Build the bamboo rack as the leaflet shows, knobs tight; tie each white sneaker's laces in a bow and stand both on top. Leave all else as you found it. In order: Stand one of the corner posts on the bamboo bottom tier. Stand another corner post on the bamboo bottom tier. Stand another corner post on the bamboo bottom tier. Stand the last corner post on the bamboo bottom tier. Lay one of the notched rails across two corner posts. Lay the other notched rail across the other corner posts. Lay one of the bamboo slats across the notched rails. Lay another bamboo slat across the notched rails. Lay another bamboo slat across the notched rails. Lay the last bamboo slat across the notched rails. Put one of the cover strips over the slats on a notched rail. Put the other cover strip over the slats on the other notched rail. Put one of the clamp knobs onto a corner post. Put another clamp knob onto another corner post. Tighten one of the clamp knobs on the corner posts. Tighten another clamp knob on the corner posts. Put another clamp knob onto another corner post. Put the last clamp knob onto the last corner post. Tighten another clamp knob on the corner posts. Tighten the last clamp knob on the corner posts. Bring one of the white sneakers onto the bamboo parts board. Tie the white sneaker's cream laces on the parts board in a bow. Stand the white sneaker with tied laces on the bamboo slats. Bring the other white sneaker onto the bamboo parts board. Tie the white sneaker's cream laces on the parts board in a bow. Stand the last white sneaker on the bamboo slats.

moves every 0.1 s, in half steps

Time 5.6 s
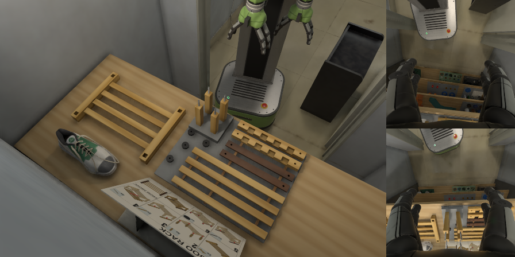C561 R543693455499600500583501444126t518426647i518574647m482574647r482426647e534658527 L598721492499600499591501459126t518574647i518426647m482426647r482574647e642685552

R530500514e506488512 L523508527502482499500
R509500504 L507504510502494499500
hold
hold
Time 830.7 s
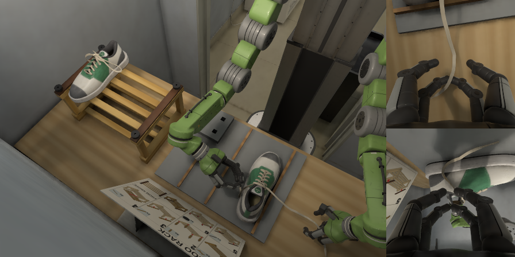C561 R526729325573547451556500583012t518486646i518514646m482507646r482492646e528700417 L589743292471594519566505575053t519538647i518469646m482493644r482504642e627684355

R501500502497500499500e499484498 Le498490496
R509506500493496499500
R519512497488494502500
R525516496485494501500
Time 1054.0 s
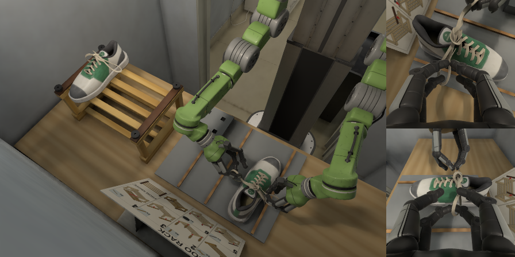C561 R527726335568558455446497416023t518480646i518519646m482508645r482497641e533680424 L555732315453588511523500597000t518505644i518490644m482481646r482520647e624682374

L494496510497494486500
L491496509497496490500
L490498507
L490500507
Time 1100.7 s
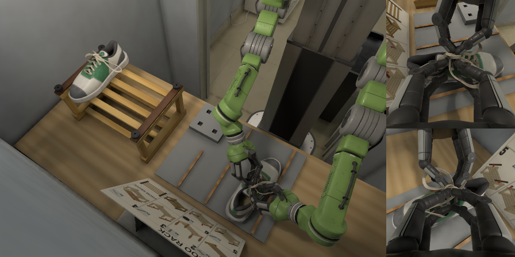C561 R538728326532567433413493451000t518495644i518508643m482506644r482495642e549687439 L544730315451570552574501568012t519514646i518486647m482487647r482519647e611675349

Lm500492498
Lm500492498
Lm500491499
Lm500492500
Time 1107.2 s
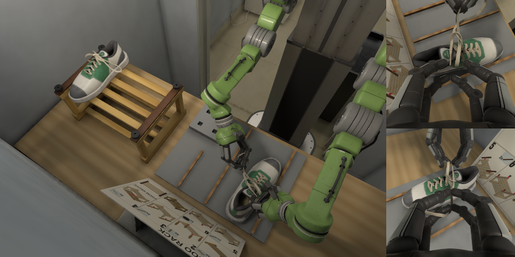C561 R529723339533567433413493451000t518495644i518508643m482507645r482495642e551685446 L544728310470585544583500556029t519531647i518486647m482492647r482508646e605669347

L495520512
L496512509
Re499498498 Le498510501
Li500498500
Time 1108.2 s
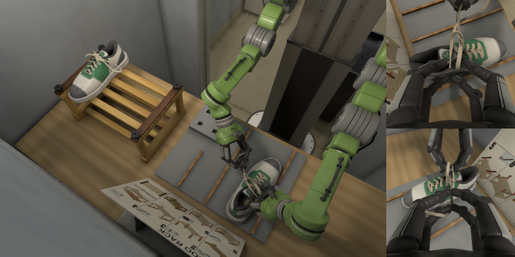C561 R529723339533567433413493451000t518495644i518508643m482507645r482495642e551685446 L543731311470585543583501556030t519531647i518485646m482492647r482508646e605672348

Li500497503
L500504504
Lt500491500i500499501
Lt500482500
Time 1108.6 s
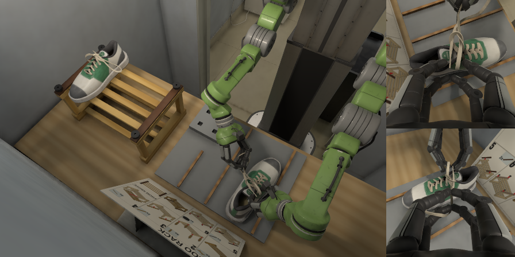C561 R529723339533567433413493451000t518495644i518508643m482507645r482495642e551685446 L543730311469585543582501557024t519526647i518486647m482492647r482508646e605672348

Li500498500
Li500497501
Li500496501
Li500495501
Li500495502
hold
Li500495503
Li500496503
hold
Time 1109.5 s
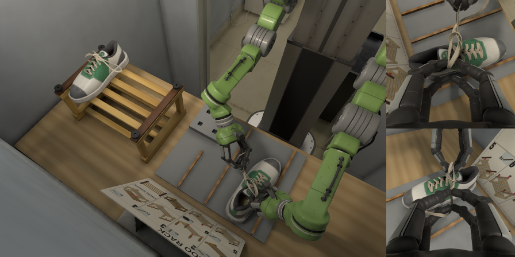C561 R529723339533567433413493451000t518495644i518508643m482507645r482495642e551685446 L543730311469585544583501556013t519515647i518486647m482492647r482508646e605672348

Li500496503
hold
Li500495502
L500502504i500494502
Li500493501
L499500503i500492501
L499500503i500492501
hold
Li500494501
Lt500489497i500496501
Lt500482493i500511499
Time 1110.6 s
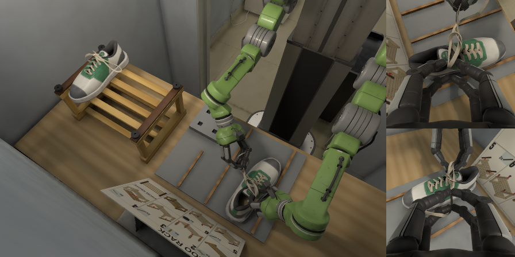C561 R529723339533567433413493451000t518495644i518508643m482507645r482495642e551685446 L543730311470585544583500556013t519512647i518483646m482492647r482508646e605672348

Li500517493
Li500516493
hold
Li500514493
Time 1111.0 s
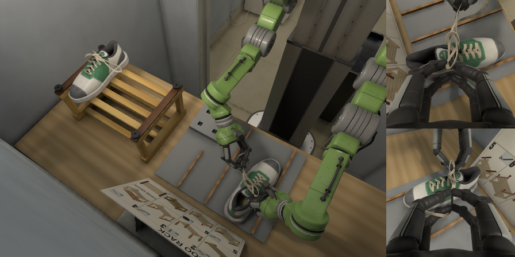C561 R529723339533567433413493451000t518495644i518508643m482507645r482495642e551685446 L543731311470585544583500556000t519503643i518487646m482492647r482508646e605672348

hold
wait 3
L504496500
L508492498
L512492496
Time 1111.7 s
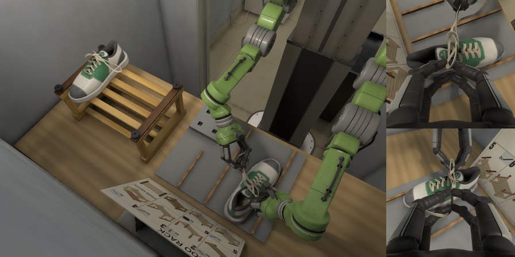C561 R529723339533567433413493451000t518495644i518508643m482507645r482495642e551685446 L543730311470585544583500556000t519503643i518487646m482492647r482508646e605672348

L513494495
L513496495
L514496497
L514496497
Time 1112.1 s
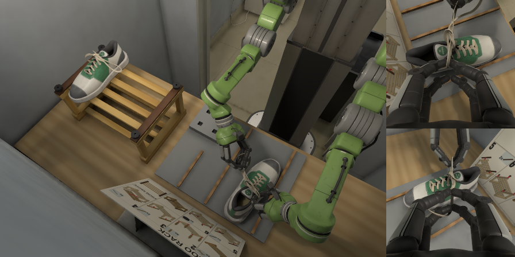C561 R529723339533567433413493451000t518495644i518508643m482507645r482495642e551685446 L546729310470585544583501556000t519503643i518487646m482492647r482508646e606671348

L512496498
L512498498
L512498496
L508496498
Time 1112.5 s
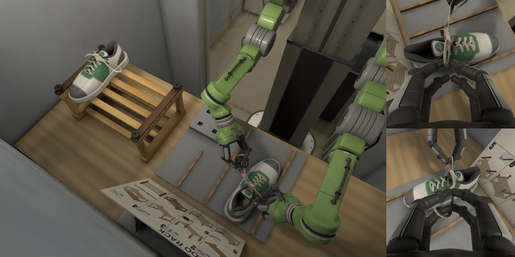C561 R529723339533567433413493451000t518495644i518508643m482507645r482495642e551685446 L548729309470585544583501556000t519503643i518487646m482492647r482508646e607671348

hold
hold
hold
R500502500 L505500502
R499504498 L511500499
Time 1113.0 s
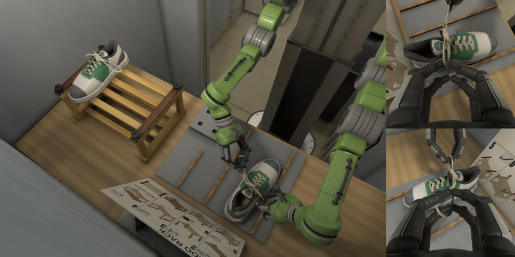C561 R529723339533567433413493451000t518495644i518508643m482507645r482495642e551685446 L549729308470585544583500556000t519503643i518487646m482492647r482508646e607671348

R498504496 L512500498
R496502497 L512500498
R496502497 L511500499
R499502498 L511500499
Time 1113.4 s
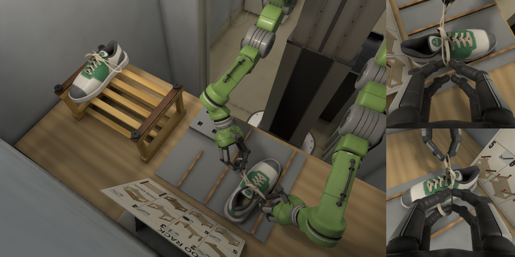C561 R528724338533567433413493451000t518495644i518508643m482507645r482495642e550685445 L551729308470585544583501556000t519503643i518487646m482492647r482508646e609671347

R499504498 L511500499
R499504498 L511500499
L509498500
R500498500
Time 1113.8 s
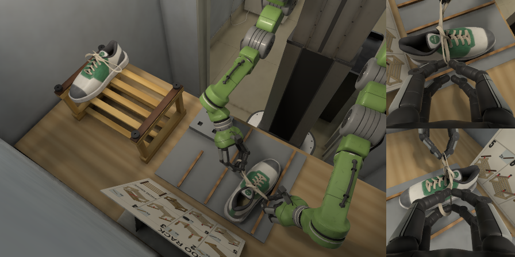C561 R528725338533567433413493451000t518495644i518508643m482507645r482495642e550685444 L553729307470585544583501556000t519503643i518487646m482492647r482508646e610671347

hold
hold
R504502498 L504500500
R508502494 L510500497
R510502493 L514500497
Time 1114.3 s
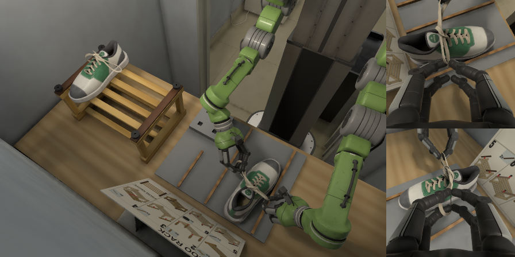C561 R528725337533567433413493451000t518495644i518508643m482507645r482495642e550685443 L554729306470585544583500556000t519503643i518487646m482492647r482508646e610671347

R510502493 L514500497
R510504493 L514500497
R510504493 L513500495
R510502493 L512500496
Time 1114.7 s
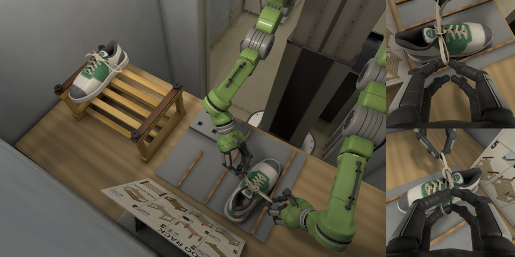C561 R530726335533567433413493451000t518495644i518508643m482507645r482495642e550686443 L557730305470585544583501556000t519503643i518487646m482492647r482508646e611671347

R510502493 L512500496
R510502493 L514498497
R508502494 L512498498
R505502497 L508498498
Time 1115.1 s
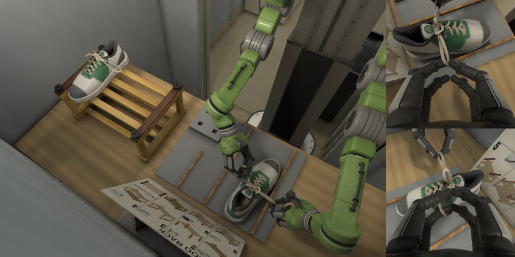C561 R532727333533567433413493451000t518495644i518508643m482507645r482495642e549686442 L559730304470585543583501556000t519503643i518487646m482492647r482508646e612671346

hold
hold
hold
Lt500515503i500496500
Li500496501
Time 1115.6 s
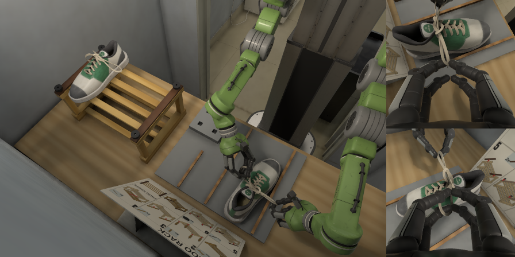C561 R532727332533567433413493451000t518495644i518508643m482507645r482495642e550686442 L559730304470585544583500556001t519504643i518487645m482492647r482508646e612671346

Li500495501
hold
hold
hold
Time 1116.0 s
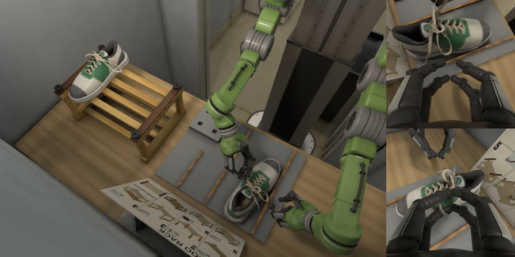C561 R532727332533567433413493451000t518495644i518508643m482507645r482495642e550686442 L560730304470585544583500556019t519517646i518483646m482492647r482508646e612671346

hold
hold
hold
L504488503
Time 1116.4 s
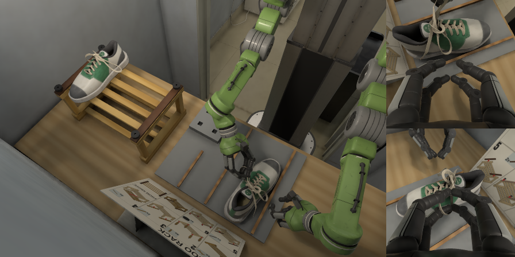C561 R532727332533567433413493451000t518495644i518508643m482507645r482495642e550686442 L559730304470585544583500556019t519517646i518483646m482492647r482508646e612671346

L504478503500498500500
L502476504504494503500
L501480506507490505500
L497486508508486507500
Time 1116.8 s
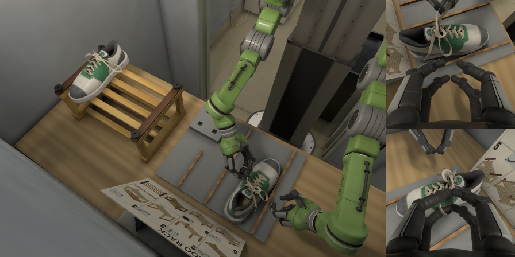C561 R532727332533567433413493451000t518495644i518508643m482507645r482495642e550686442 L560726304467583544580501560019t519517646i518483646m482492647r482508646e614669347

L497492511508484507500
L495496512509482509500
L496498513509482509500
L496496513510482511500
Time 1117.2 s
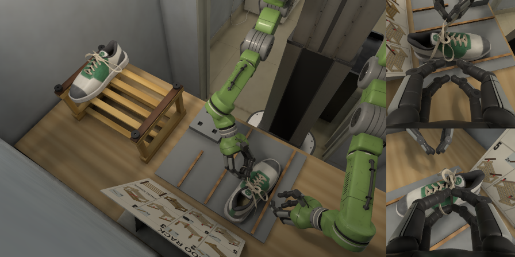C561 R532727332533567433413493451000t518495644i518508643m482507645r482495642e550686442 L558725306456578545572501569019t519517646i518483646m482492647r482508646e617671349

L497496511509484509500
L497498508507490505500
hold
hold
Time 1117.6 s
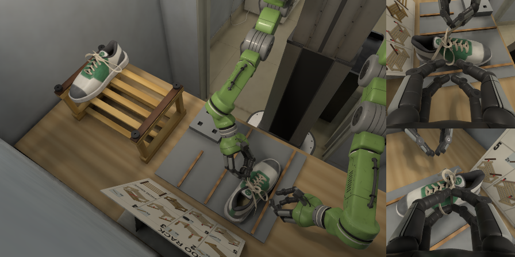C561 R532727332533567433413493451000t518495644i518508643m482507645r482495642e549686442 L558724307450574545566500575019t519517646i518483646m482492647r482508646e618672351

hold
Lt500497500i500505500
hold
Li500504500
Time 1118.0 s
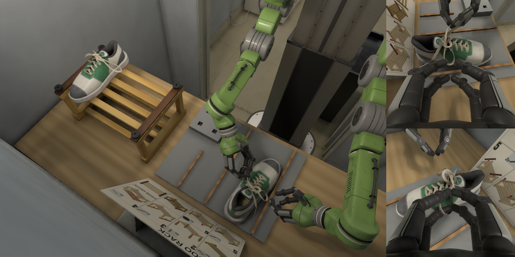C561 R532727332533567433413493451000t518495644i518508643m482507645r482495642e550686442 L558724307450574545567500575013t519515646i518486647m482492647r482508646e618672351

hold
hold
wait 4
L497502513495492494500
L496508522489486488500
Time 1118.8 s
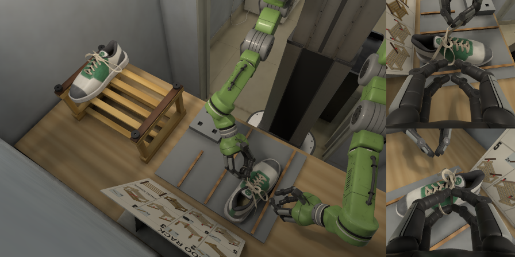C561 R532727332533567433413493451000t518495644i518508643m482507645r482495642e550686442 L557725308451577541564500577011t519515646i518487646m482492647r482508646e619673353

L495510530487484484500
L493508526488486486500
R501498502 L491512522492490488500
L491518518494492492500
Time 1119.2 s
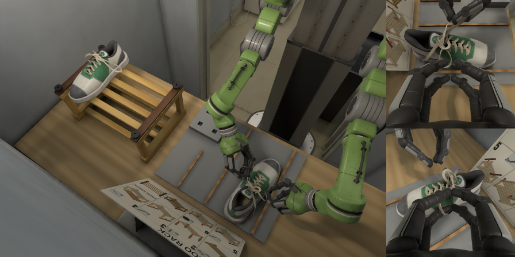C561 R532727333533567433413493451000t518495644i518508643m482507645r482495642e549686442 L556728313455584531557500582011t519515646i518487646m482492647r482508646e620677362

L491520514
L489522510499498498500
L488520508
L491518509
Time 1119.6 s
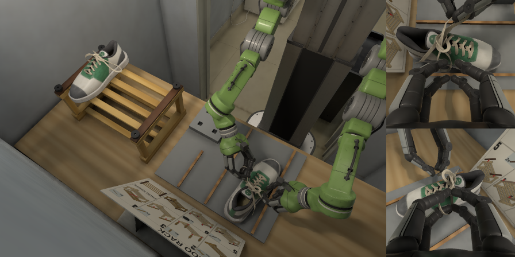C561 R532727332533567433413493451000t518495644i518508643m482507645r482495642e549686442 L554732315456585529555500583011t519515646i518487646m482492647r482508646e619679364

L495512507
hold
hold
hold
L499500503
